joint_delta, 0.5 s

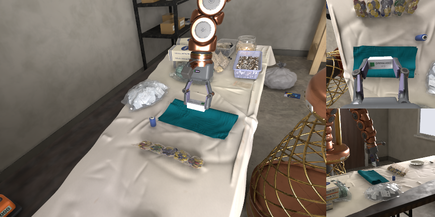R joints -25 12 6 26 3 12 107, 506 235 98, 1 22 -98, 100 -3 1, 60. Torso joints 533. Camera 327 738 457, 43 -70 -57, -88 -46 -10

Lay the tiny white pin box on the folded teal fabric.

R503510501505504485497498
